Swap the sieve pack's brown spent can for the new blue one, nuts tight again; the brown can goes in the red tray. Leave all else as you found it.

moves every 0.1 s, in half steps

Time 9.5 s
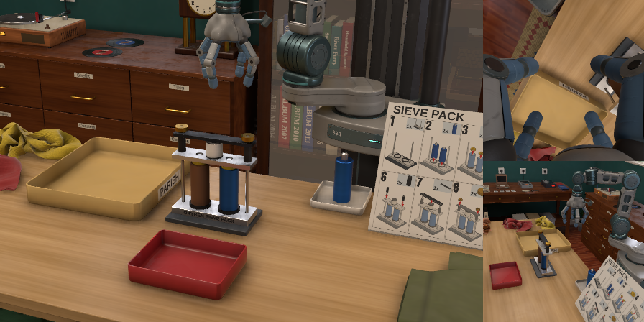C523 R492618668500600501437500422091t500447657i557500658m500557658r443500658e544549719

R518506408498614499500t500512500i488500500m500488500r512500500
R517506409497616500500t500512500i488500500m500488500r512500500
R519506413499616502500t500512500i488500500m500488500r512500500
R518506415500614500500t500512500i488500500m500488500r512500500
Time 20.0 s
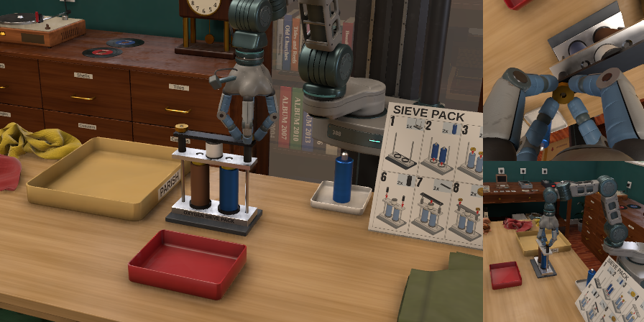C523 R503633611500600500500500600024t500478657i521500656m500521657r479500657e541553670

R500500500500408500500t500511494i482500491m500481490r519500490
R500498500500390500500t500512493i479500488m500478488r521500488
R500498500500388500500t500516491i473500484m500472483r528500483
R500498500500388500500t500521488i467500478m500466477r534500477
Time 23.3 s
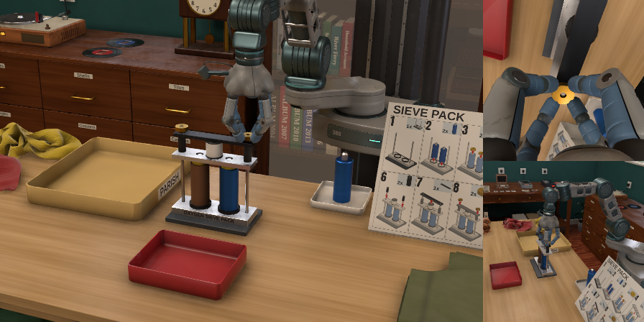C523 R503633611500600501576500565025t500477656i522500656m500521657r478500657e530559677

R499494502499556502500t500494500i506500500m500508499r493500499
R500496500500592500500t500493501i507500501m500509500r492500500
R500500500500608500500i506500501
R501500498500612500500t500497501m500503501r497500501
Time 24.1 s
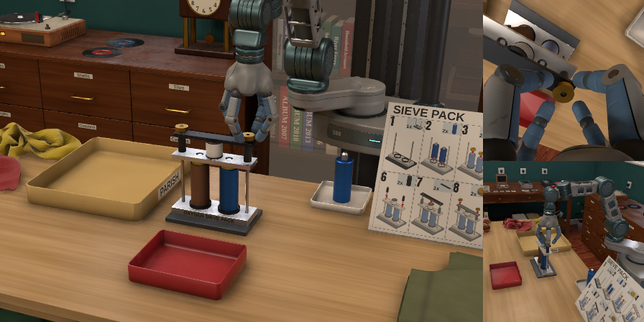C523 R503632611499600500575501433043t500469657i530500657m500531657r469500657e533557676

R500500500500612500500
R500500500498612499500
R500500500498612499500e500500500
R499500502500612500500
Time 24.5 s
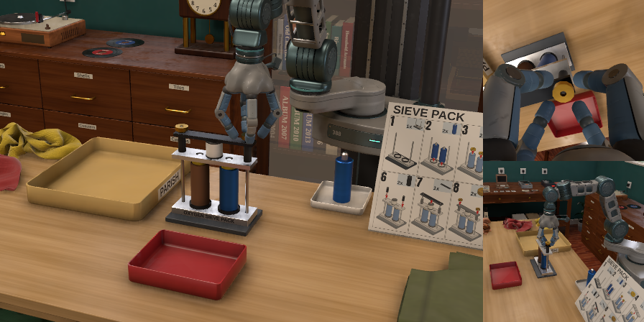C523 R503632610500600500500500400043t500469657i531500657m500531657r469500658e534556675

R499500502500612500500
R501500498500612500500
R501500498500612500500
R500500500498612499500
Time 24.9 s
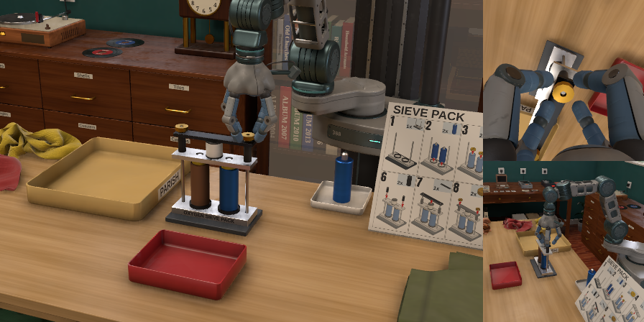C523 R503632610499600500425500434043t500469657i531500657m500531657r469500658e536555674

R500498500498610499500
R499498502500612500500
R499500502500612500500e505498496
R500500500500612500500
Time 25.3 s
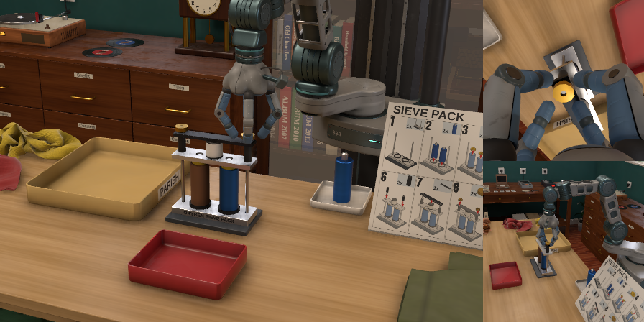C523 R503632610500600500401500512043t500469657i531500657m500531657r469500658e537554673

R500500500500612500500
R501500498500612500500
R501500498500612500500
R499502502500612500500
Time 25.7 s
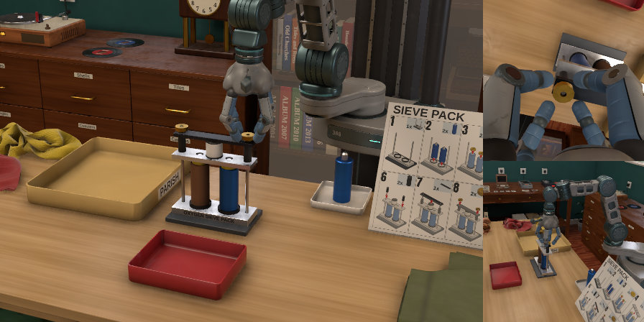C523 R503632610500600500443500582043t500469657i531500657m500531657r469500658e540554671

R500504500499612502500
R500504500499604502500e508498496
R502502501500564500500
R499500502500522500500
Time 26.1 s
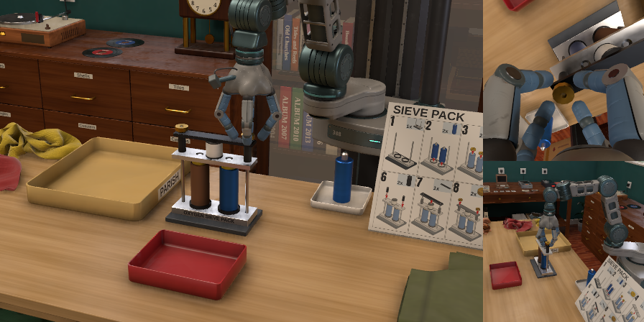C523 R503633611500600500509500600043t500469657i531500657m500531657r469500658e541553670

hold
hold
Rt500506500i495500500m500494500r506500500
R500500500500496500500t500503499i497500499m500496499r504500499
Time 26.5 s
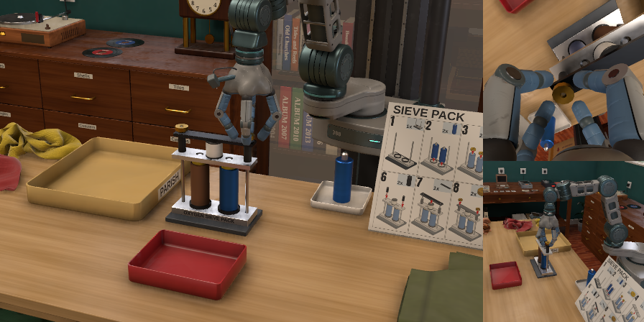C523 R503633611500600500510500599041t500470658i530500657m500530657r470500658e542553670

R500500500500494500500t500512495i482500493m500481492r519500492
R500500500500494500500t500505500i496500500m500495500r505500500
R500500500500494500500t500502502i499500502
R500498500500486500500t500499500i497500499m500497499r504500499
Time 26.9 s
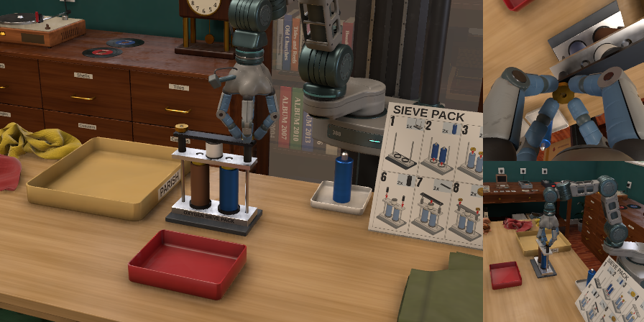C523 R503633611500600500506500600026t500477657i523500656m500522656r477500657e542553670

R500500500500450500500t500512492i479500488m500478487r522500487
R500500500500410500500t500517489i472500482m500472482r528500482
R498498499500392500500t500517490i472500482m500472482r528500481
R498498499500388500500t500518490i469500480m500469480r531500479
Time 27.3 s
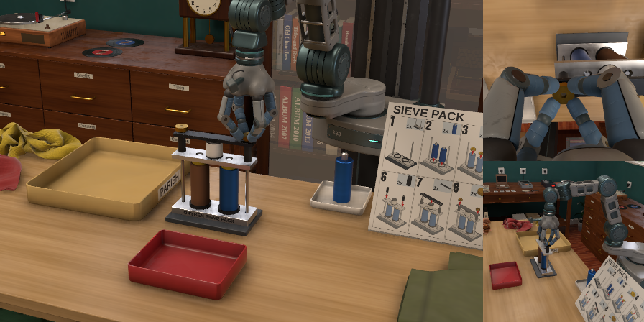C523 R503633611500600500452500588021t500479654i521500655m500520655r480500655e540554671

R500498500500388500500t500520488i466500476m500466475r535500475
R500496500500388500500t500522487i464500474m500464473r536500473
R500496500500388500500
R500496500500388500500e484506509
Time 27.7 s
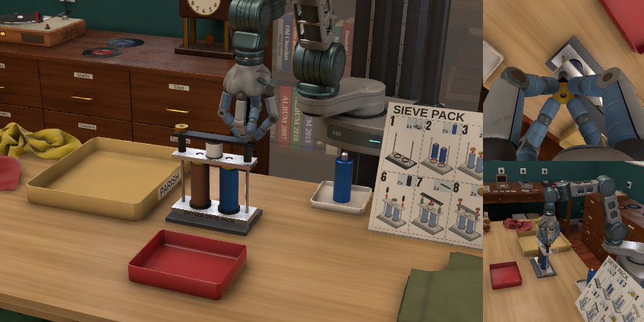C523 R503633611500600500402500522021t500480654i520500655m500520655r480500655e538554672

R500496500500388500500
R500496500500388500500
R500496500500388500500
R500496500500388500500
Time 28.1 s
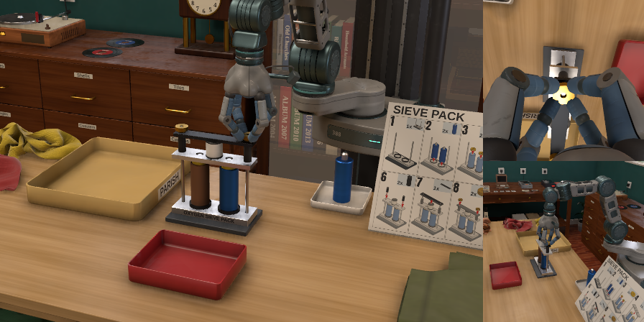C523 R503633610500600500419500442021t500480654i520500655m500520655r480500655e535555674

R500496500500388500500
R500496500500390500500
R500496500500390500500
R500496500502388501500
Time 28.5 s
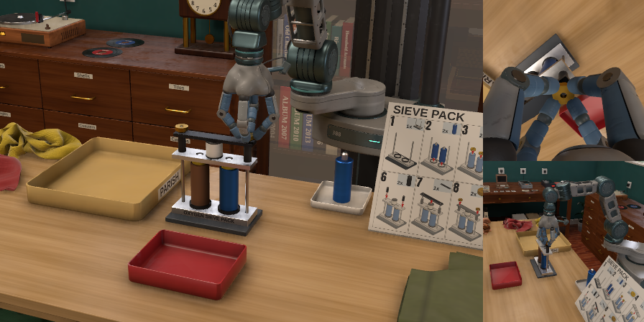C523 R503633610500600500489500401021t500480654i520500655m500520655r480500655e534556675

R502496501502388501500
R500496500500388500500
R500496500500388500500t500521488
R500496500500388500500
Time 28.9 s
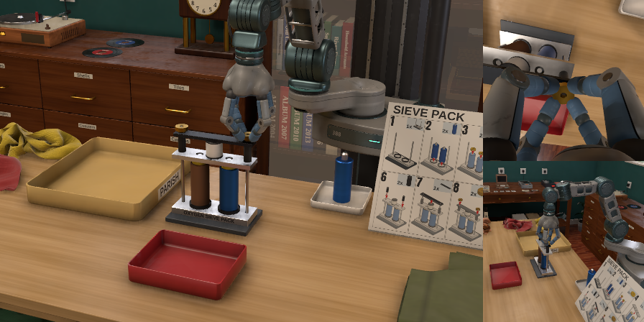C523 R503633610500600500567500426021t500480654i520500655m500520655r480500655e533557675

R500496500500388500500e490508508
R499496502500388500500
R499496502500388500500
R500496500500390500500
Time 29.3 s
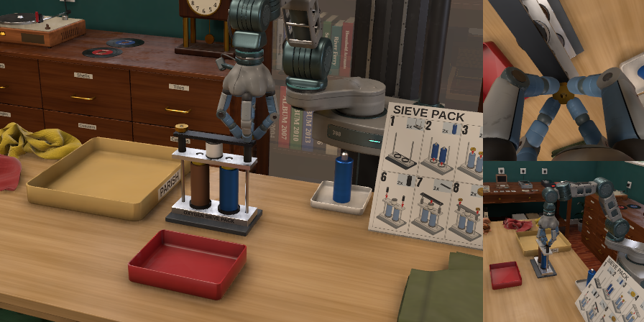C523 R503633610500600501600500500021t500480654i520500655m500520655r480500655e531558676

R499496502500388500500
R500496500500396500500
R500496500500436500500
R500496500497476500500
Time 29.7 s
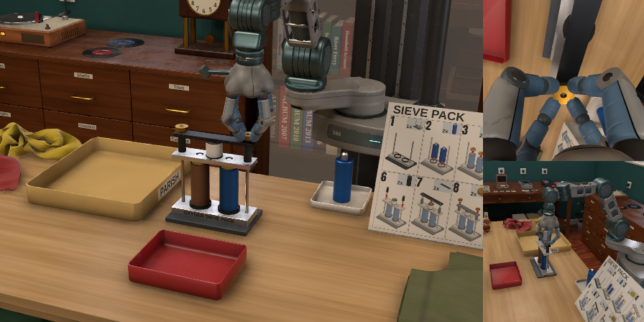C523 R503633610500600501577499564021t500480654i520500655m500520655r480500655e531559676

hold
hold
R498496499500504500500t500516492i471501482m500472482r529501482
R500496500500506500500t500505498i490500495m500490495r510500495
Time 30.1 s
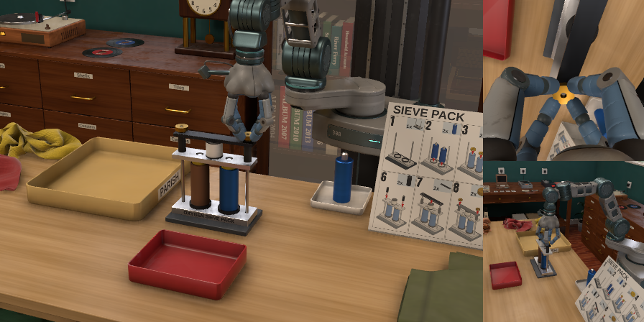C523 R503633610500600500576500565021t500480654i520500655m500520655r480500655e531559677

R500496500500510500500t500499500i501500500m500501500r499500500
R500494500500520500500t500497500i503500500m500503500r497500500
R500494500500554500500t500495500i505500500m500505500r495500500
R500496500500590500500t500491502i508500501m500509501r491500501
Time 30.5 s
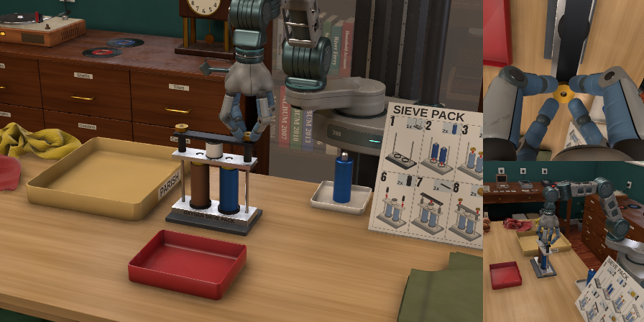C523 R503632610500600500588500548028t500476654i524500655m500523655r477500655e531558677

R500498500500608500500i508500502m500509502r491500502
R500500500501610498500t500494502i507500502m500507502
R499500502501612498500r496500501e500500497
R500500500500612500500t500498501m500502501
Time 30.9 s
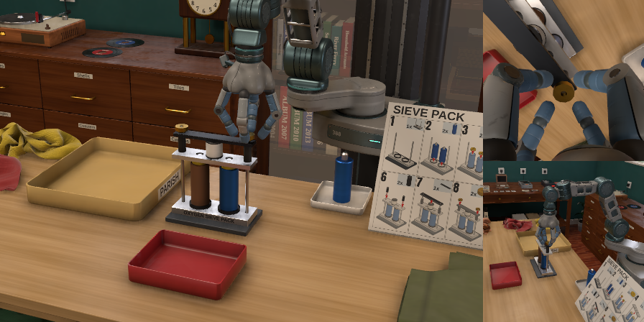C523 R503632610500600500595500468044t500468657i532500657m500532657r469500657e532558676

R500500500500610500500
R502500501500610500500m500501500r499500500
R500500500500612500500
R500500500500612500500
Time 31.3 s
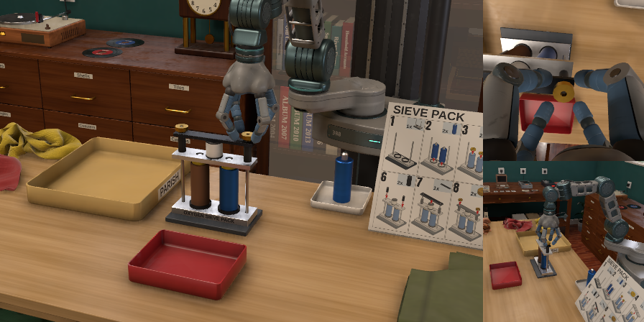C523 R503632610500600500540500408047t500467657i532500657m500533657r467500657e533556675

R500500500500610500500
R500500500500610500500
R500500500500610500500e501500498
R500500500500610500500
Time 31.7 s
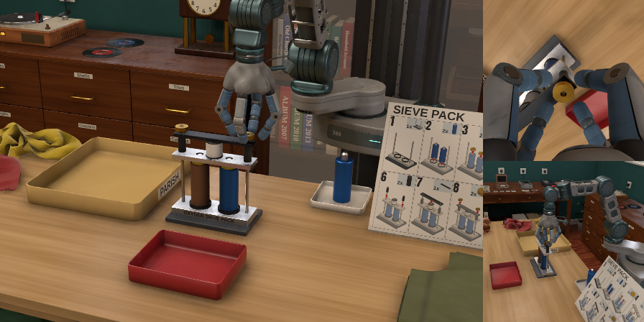C523 R503632610499600500459500409047t500467657i532500657m500533657r467500657e535556674

R499500502498610499500
R500500500498612499500
R500498500500612500500
R500500500500610500500
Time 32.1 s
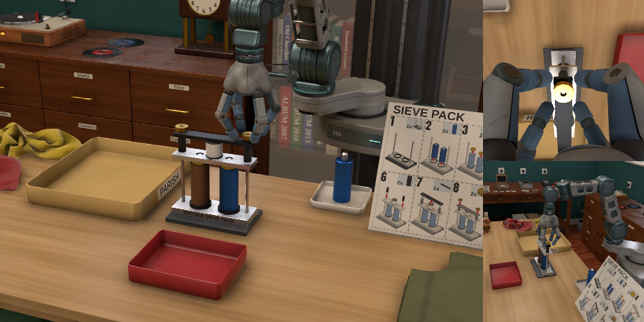C523 R503632610500600500405500470047t500467657i532500657m500533657r467500657e536555674

R500500500500610500500
R500500500500610500500
R500500500500610500500
R500500500500612500500
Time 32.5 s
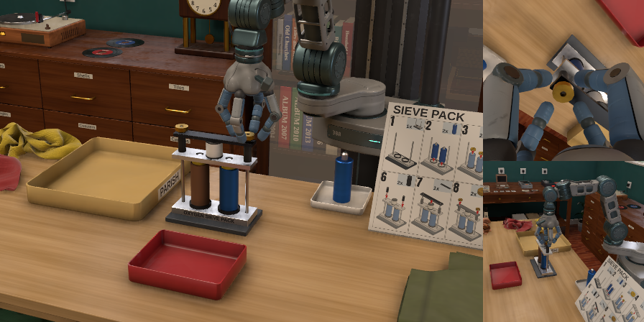C523 R503632610500600500413500550047t500467657i532500657m500533657r467500657e539554672

R500500500500612500500e507498497
R500502500500610500500
R499504502500610500500
R501504498500602500500
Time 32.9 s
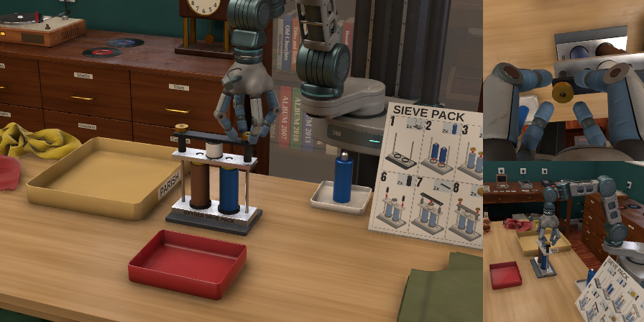C523 R503632611501600500479500598047t500467657i532500657m500533657r467500657e540554671

R501500498499564502500
R500500500502524501500
hold
R500500500500498500500
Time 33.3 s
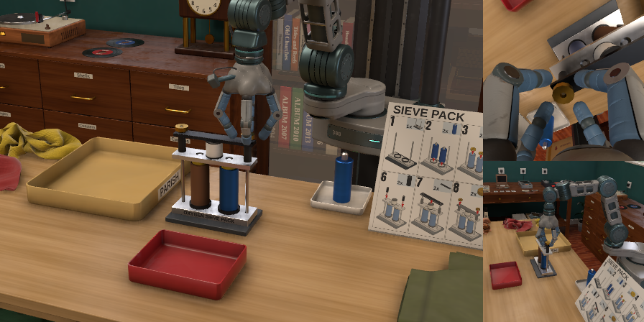C523 R503632610500600501509499600047t500467657i532500657m500533657r467500657e542554669

hold
hold
R500500500500498500500t500506500i495500500m500494500r506500500
R500502500500496500500t500512500i489500500m500488500r512500500
